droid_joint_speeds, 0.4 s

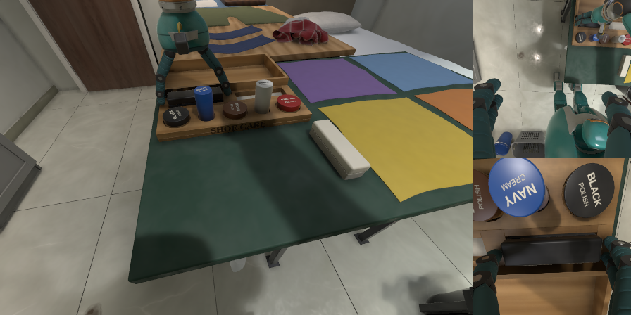R joints 90 9 -83 31 93 -77 -51, 577 -2 838, 0 0 -100, -1 100 0, 126, tips 0 -75 145, 12 74 146, -12 74 147. L joints 114 63 -60 92 -63 116 -26, 399 182 1254, 0 0 -100, 0 -100 0, 126, tips 0 75 145, 12 -74 147, -12 -74 147. Torso joints 486. Base. Head -12 48. Camera 185 -16 1041, 65 -14 -74, -21 -98 0

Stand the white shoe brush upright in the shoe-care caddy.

[0.09, 0.10, -0.07, 0.17, 0.11, -0.03, 0.08, 0.00, 0.000, 0.000, 0.000, 0.000, 0.000, 0.000, 0.000, 0.000, 0.000, 0.00, 0.00, 0.00, 0.00, 0.00, 0.00, 0.00, 0.00, 0.000, 0.000, 0.000, 0.000, 0.000, 0.000, 0.000, 0.000, 0.000, -0.001, 0.000, 0.000, 0.000, 0.00, 0.00]
